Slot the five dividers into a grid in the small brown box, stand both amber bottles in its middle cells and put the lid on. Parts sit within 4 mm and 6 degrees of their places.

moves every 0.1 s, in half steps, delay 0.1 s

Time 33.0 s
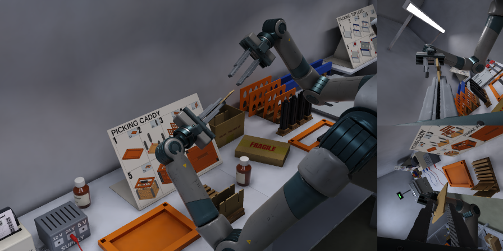C529 R531643593439544434570569482030e622680644 L521646569562471573569565467003e528722479

R440522428487506498500
R446528438 L501488502509500498500
R459524453
R477514470
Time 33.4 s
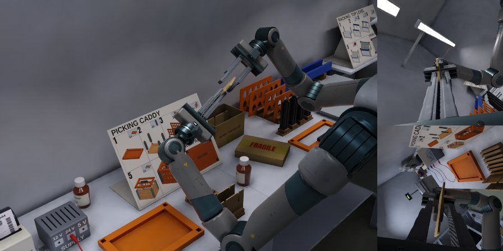C529 R521646583438541433571566474030e616684638 L521642570562461568570566474003e530723484

hold
hold
L504498499
hold
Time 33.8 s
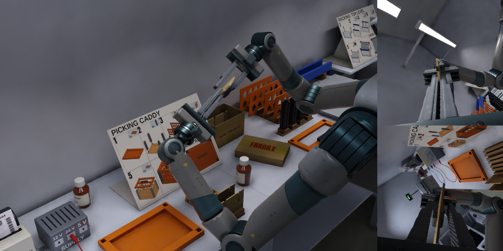C529 R519648580437540433570566474030e615685637 L521642570562461568570566474003e530723484

hold
R503498500500500500470
hold
hold
hold
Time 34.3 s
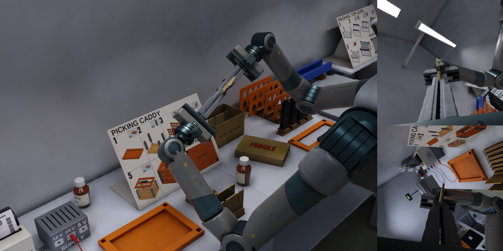C529 R519648580438540433570566474003e615685637 L521642570562461568570566474003e530723484

L504498499500500500527
hold
hold
hold
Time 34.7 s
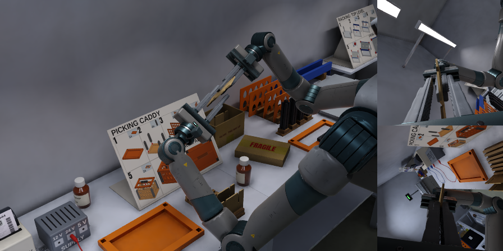C529 R519648581437540433570566474003e615684637 L521642570562461568570566475030e530723484

L498502494
L490506485
R504496502 L477516470497500500500
R511492506 L462528451496500501500
R518490521504500499500 L460546442486498502500
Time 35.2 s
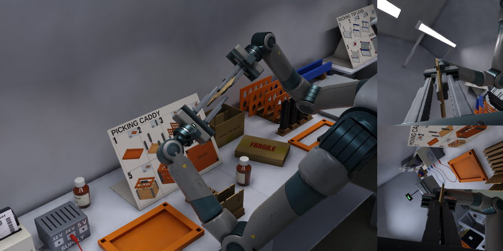C529 R519647581437540433570566474003e616684637 L519643568562461568570566474030e529723481

R528490539510498499500 L467562441471498507500e479490418
R530506564524496497500 L485578447453496509500
R525534595546494495500e522446544 L503592455434496512500
R516560619567492492500 L517602459421494516500
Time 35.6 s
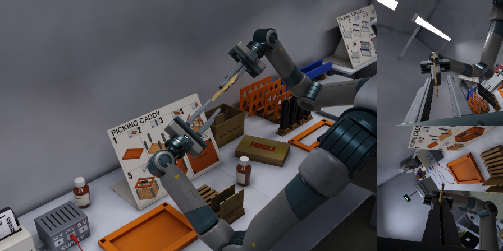C529 R523647587438546436571567480003e619680642 L514653559561475575569563465030e526721465

R510576637581490490500 L523610459414494517500
R507584645590488488500 L523612456412492518500
R506586654593488488500 L523614453412492518500
R506586656596488488500 L522612452412492518500
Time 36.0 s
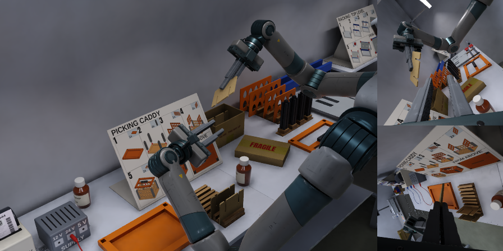C529 R524659608445571457574565513003e622668650 L516670553559516579566547442030e518710445

R506582659596488488500 L522610449412492518500e443410441
R506580659596488488500 L522608446412492518500
R505576658594488490500 L521606445412492518500
R505574658594488490500 L518600447421494516500
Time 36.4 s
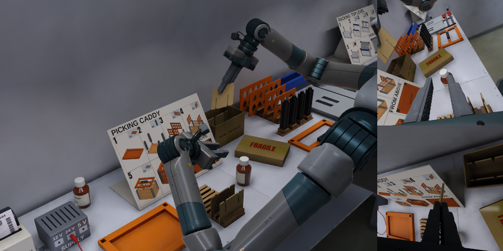C529 R524673632451587495576545547003e626660654 L520688545553555564566522428030e509696436

R503572656594490490500 L513592457437494513500
R503568641586490492500 L509578471457496508500
R503568614571492494500 L506560482
R503562577550492496500 L505540490490500504500
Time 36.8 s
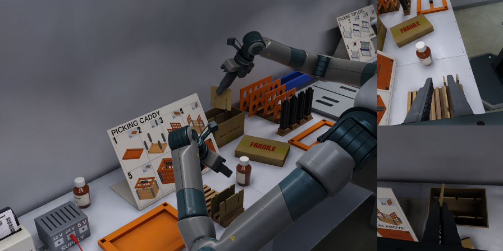C529 R524684656456583534574513566003e631659656 L521702539547577544567501426030e506692437

R501554541
R502538517513498499500
hold
hold
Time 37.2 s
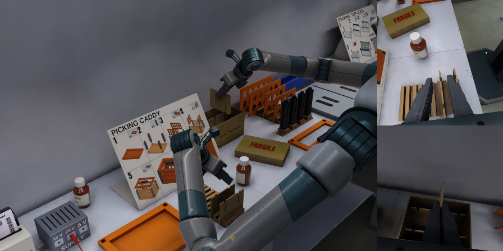C529 R524693664456577546573500569003e633663656 L522706539546578542567500426030e506692436

hold
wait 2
R503500500
R503502500 L503500500
R503508500 L503508500
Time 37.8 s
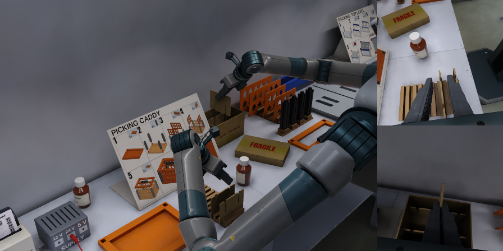C529 R524694664456577546573500569003e633663656 L522706539546578542567500426030e506692436

R501514502 L503522500
R501522502 L502540499
R503530500 L502554499
R503536500 L502564499
